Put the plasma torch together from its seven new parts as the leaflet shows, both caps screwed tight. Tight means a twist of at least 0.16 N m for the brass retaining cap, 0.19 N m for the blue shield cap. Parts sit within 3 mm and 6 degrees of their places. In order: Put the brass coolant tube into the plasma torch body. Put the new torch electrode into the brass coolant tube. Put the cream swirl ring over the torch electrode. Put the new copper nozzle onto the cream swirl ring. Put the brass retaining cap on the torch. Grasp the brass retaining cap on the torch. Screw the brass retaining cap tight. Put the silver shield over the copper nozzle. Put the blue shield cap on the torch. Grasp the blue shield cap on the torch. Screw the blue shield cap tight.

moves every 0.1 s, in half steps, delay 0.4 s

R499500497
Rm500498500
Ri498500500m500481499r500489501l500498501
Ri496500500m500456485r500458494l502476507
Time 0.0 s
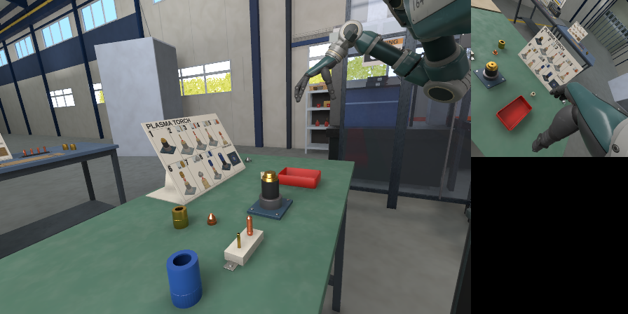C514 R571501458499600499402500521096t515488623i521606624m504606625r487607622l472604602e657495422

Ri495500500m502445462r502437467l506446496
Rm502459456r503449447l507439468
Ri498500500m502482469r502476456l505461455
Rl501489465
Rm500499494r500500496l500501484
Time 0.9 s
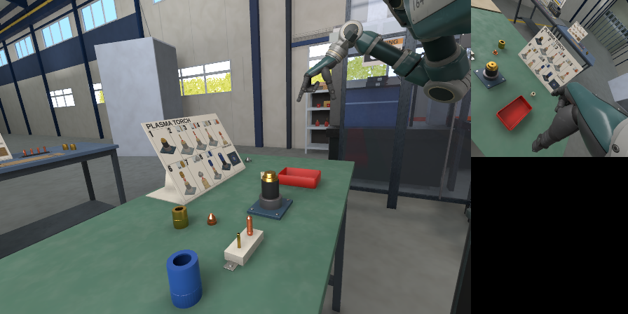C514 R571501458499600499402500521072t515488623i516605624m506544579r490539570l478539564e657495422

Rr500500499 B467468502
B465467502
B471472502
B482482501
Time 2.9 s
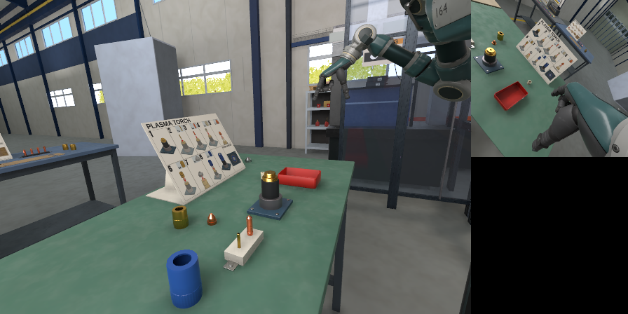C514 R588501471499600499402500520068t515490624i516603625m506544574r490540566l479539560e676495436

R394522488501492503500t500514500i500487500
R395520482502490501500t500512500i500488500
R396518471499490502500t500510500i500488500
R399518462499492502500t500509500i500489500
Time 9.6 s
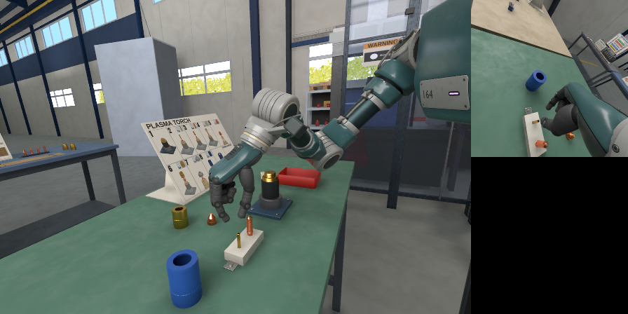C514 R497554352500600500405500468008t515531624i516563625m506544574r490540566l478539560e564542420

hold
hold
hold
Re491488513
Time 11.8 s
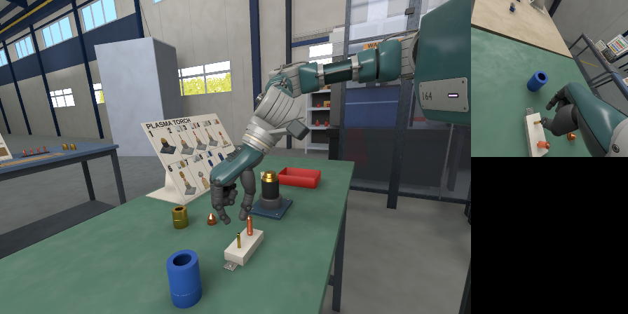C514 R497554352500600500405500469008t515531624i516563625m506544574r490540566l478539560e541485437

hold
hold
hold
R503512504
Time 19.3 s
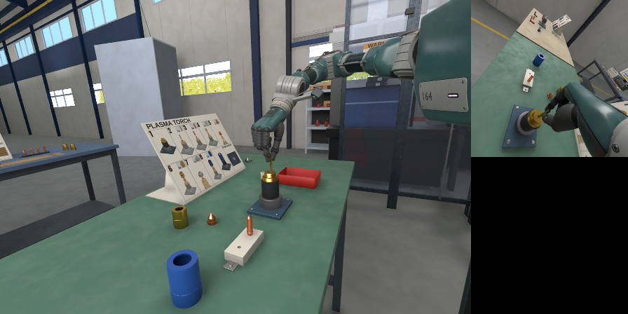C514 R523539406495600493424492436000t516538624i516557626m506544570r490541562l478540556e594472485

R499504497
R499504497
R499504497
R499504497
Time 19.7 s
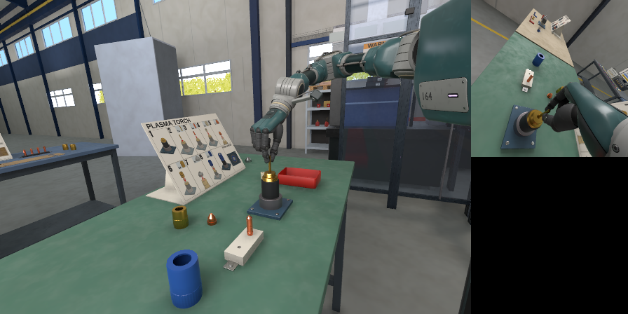C514 R522540406495600493424491436000t516538624i516557626m506544570r490541562l478540556e593472485

R502506496t500502499i501496498
R504508497
R504510497e500498500
R504510497i500498499
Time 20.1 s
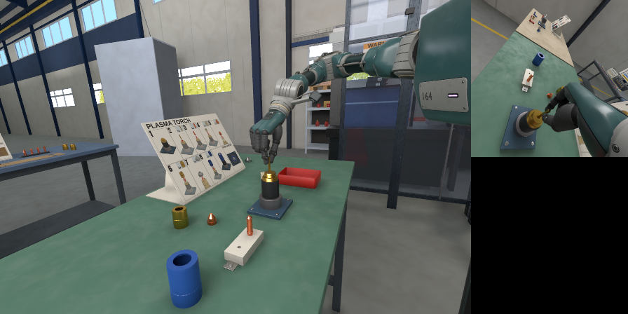C514 R521541406495600493424491436000t516538624i516557626m506544570r490541562l478540556e593473485

R502510496
R502508496
hold
hold
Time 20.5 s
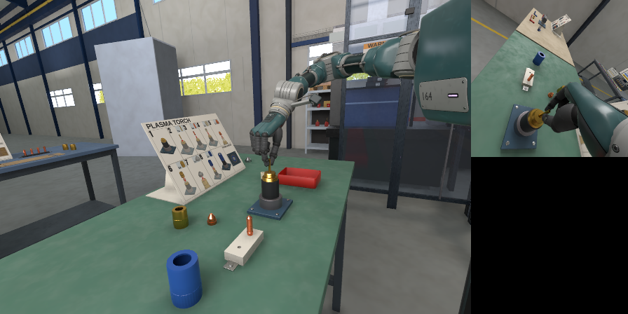C514 R522543406495600493424492436000t515537624i516556625m506544570r490541562l478540556e592473485

Ri500498500
Rt500501500i500499500
Rt500499500i500501500
Rt500498500
Rt500498500i500502500
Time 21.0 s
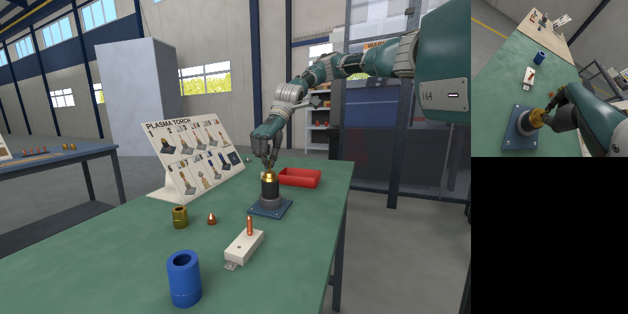C514 R522544406495600493424491436000t515538624i516556625m506544570r490541562l478540556e592473485

Rt500497500i499503500
Rt500496500i499504500m500500501r500500501l500500501
Rt500496500i499504500m500500502r500500502l500500502
Rt500497500i499504500m500500502l501499502
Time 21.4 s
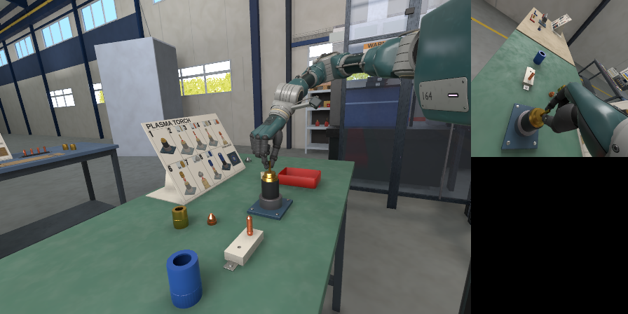C514 R522544406495600493424491436000t515537624i516557625m506544570r490541562l478540556e592473485

Rt500498500m500500502r500500502l501499502
Rm500500502r500500502
R502490496l500500501
R504480497t500496500i500504500m500500501
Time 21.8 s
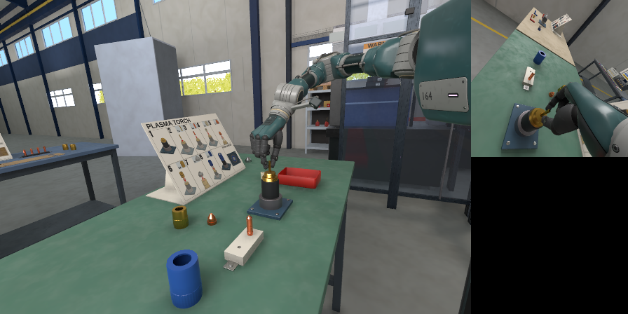C514 R522544406495600493424491436005t515532624i516560625m506544571r490541563l478540557e592473485

R503468499t500495500i500505500r500499501
R500462496
R496456485
R491456469501498498500
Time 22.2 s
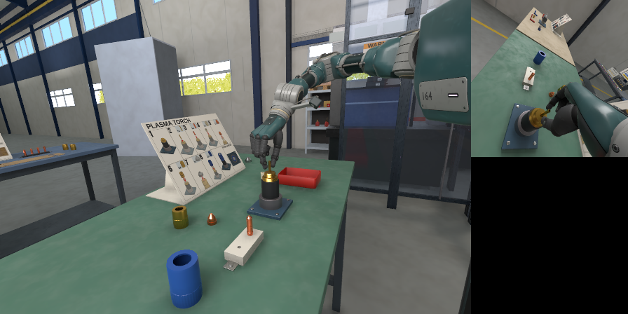C514 R522544406495600493424491436007t515531624i515562625m506544573r490541565l479539559e592473485

R477474442504496497500e439474475
R466496414504496497500e406476456
R459518402504496497500
R462530401504496497500
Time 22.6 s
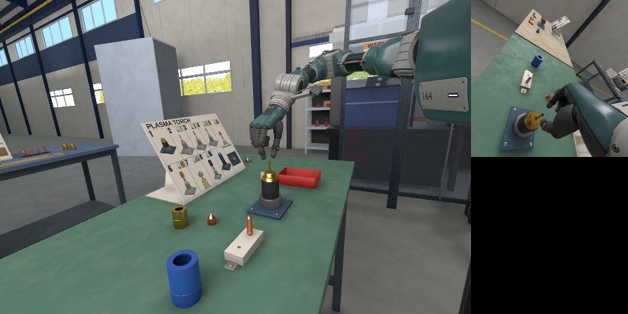C514 R521535404495600493424491436014t515526624i515567625m506544574r490540566l479539559e591469484

R466540405504496497500
R468546411503496499500e414524429
R470550421503498499500
R476548435503498499500
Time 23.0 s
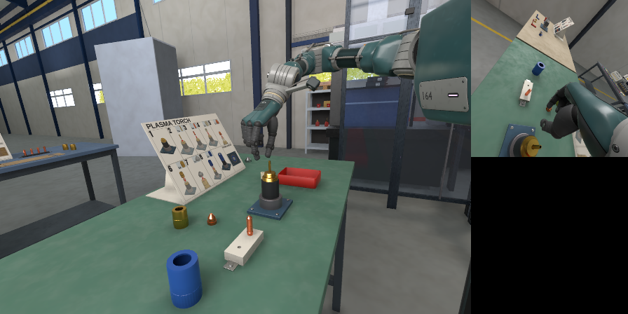C514 R515534390497600495426495433015t515526624i515567625m506544574r490540566l479539559e575466476

R484540455
R491532473502498501500
R497522488
R499514493
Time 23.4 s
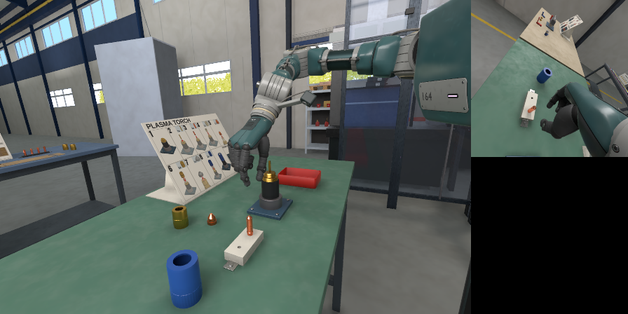C514 R507544371500600498427498431015t515526624i515567625m506544574r490540566l479539559e556471461

R502508496
hold
hold
hold
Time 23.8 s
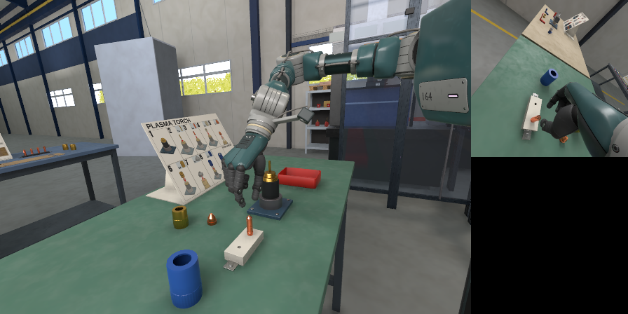C514 R504552365500600499428500430015t515526624i515567625m506544574r490540566l479539559e550476454

hold
R502500496
hold
hold
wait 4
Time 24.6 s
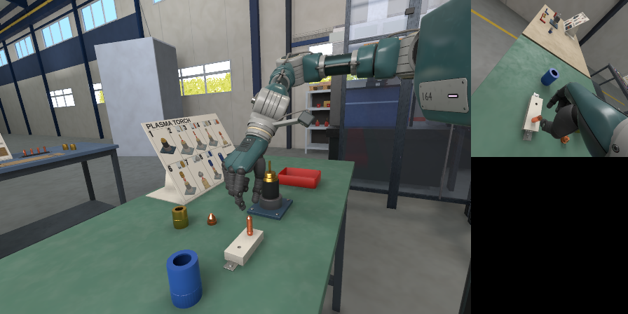C514 R504552364500600499428499430015t515526624i515567625m506544574r490540566l479539559e550477454

R502510501
R501524503
R501536503
R501544503e496522494
R502540501e496518494
R503530499e499518497
R502518496e499514497
R502510496e499510497
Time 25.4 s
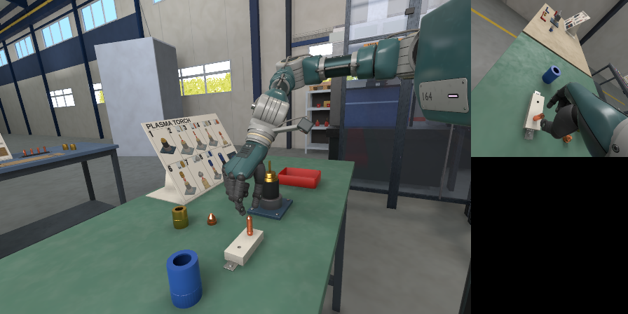C514 R504558365500600499428500430015t515526624i515567625m506544574r490540566l479539559e550481454

Re500502500
hold
hold
Rt500502500i499499500
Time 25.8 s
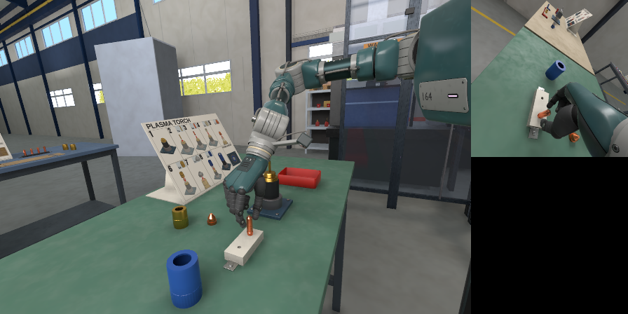C514 R504564366500600499428500430015t515526624i515567625m506544574r490540566l479539559e550484453

Rt500505500i499497500
Ri500497500
Rt500504500i500496500
Rt500503500i500496500
Rt500503500
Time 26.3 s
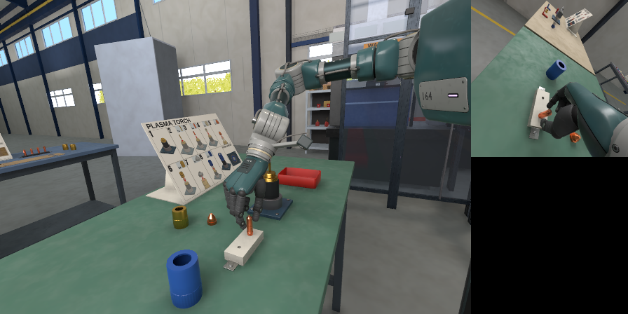C514 R504564366500600499428500430014t515527624i515567625m506544574r490540566l479539559e550484453

Rt500503500i500496500
Rt500503500i500496500
Rt500503500i501496500
Rt500501500i500499500
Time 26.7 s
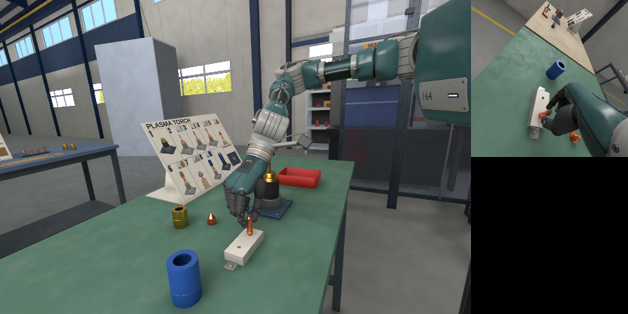C514 R504564366500600499428500430006t515532624i515562625m506544574r490540566l479539559e550484453

Rt501505498i501495498m500500499r500501498l500500499
Rt501506498m500500497r500500497l501500497
Rt501507498i501493498r500500497
Rm500500497r500500497
Rm500500497r500500497l500500498
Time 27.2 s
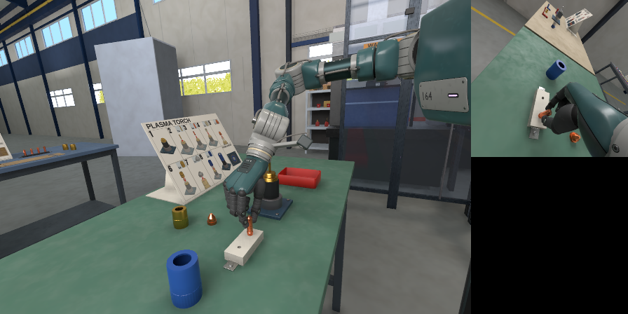C514 R504564366500600499428499430003t515534625i516560626m506544574r490540566l479539559e550484453

Rm500500497r500500497l500500498
Rm500500497l500501498
R501498498
R501490498m500500497r500501498l500501499
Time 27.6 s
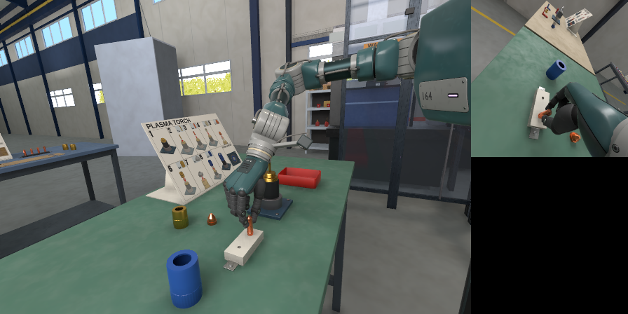C514 R504564366500600499428500430002t515535624i516559625m506544570r490540562l479539556e550484453

R501480498
R504470497
R503460499r499501499l500501499
R504444506
R510430516501500498500
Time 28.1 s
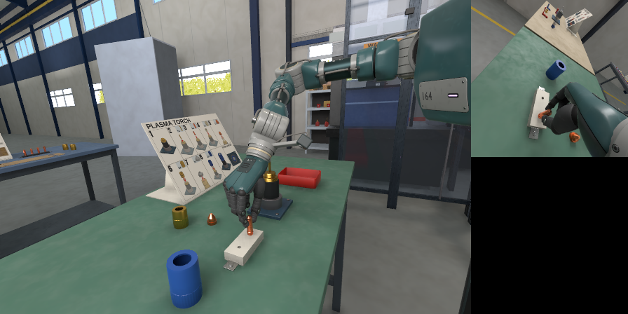C514 R504563366500600499428499430002t515535624i516559625m507544566r490540559l479540554e550482453

R519420534
R526420551
R533426565502498501500e562448555
R536436573e572456557
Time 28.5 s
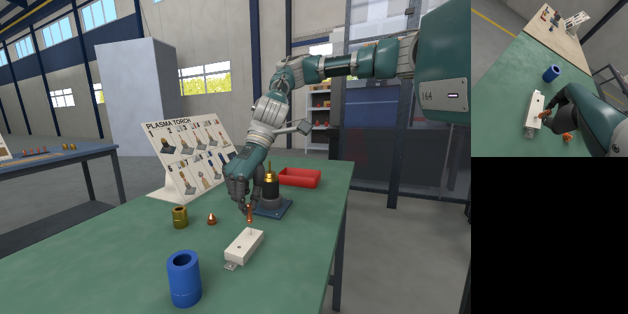C514 R504555366500600499428499430002t515535624i516559625m507544565r490541558l478541553e551478455

R537446578
R540454582
R537466578
R533476569
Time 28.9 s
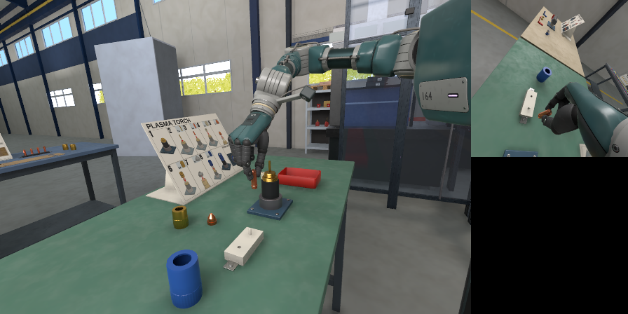C514 R509538377500600500429500430002t515535624i516559625m507544565r490541558l478541553e561466465

R526486553
R518494536
R510500520e526502511
R506502510503500499500e513494504
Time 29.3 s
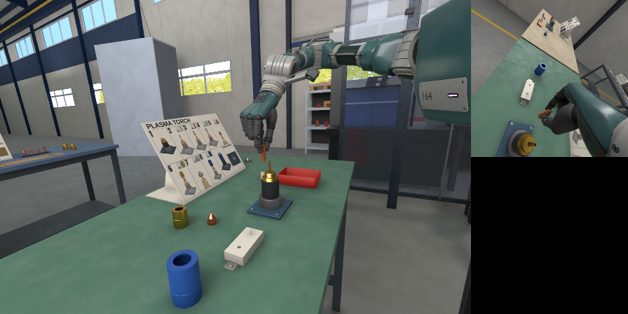C514 R518528396499600499429499430002t515535624i516559625m507544565r490541558l478541553e583463480

R504502502e507496504
R503502499501500498500e502504501
hold
hold
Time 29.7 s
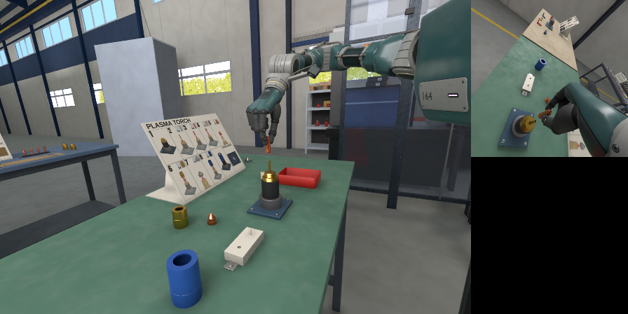C514 R521526404500600499429499430002t515535624i516559625m507544565r490541558l478541553e589464483

hold
hold
hold
hold
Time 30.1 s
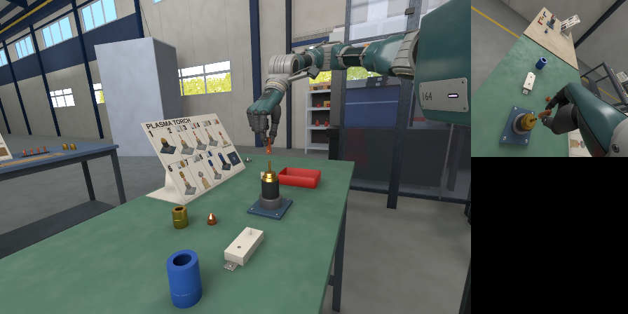C514 R521527404501600500429501430002t515535624i516559625m507544565r490541558l478541553e590464483

R502502496
R504506497499500502500
R504508497498500504500
R504508500498500504500
R506510501498500504500
R506510501498500504500
R504508500498500504500
R504508500
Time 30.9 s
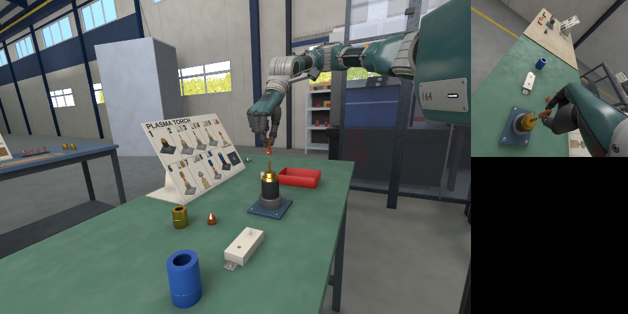C514 R521528404499600499429499430002t515535624i516559625m507544565r490541558l478541553e590465483

R504510497499500502500
R502510496
R502510496
R502510496
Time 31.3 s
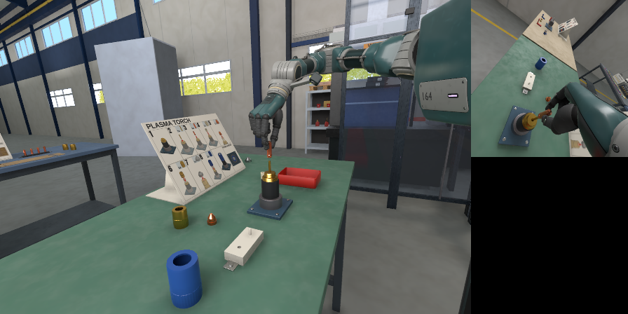C514 R522530405497600498429496430002t515535624i516559625m507544565r490541558l478541553e592466484

R502510496
R501510498
R501510498
R502510496
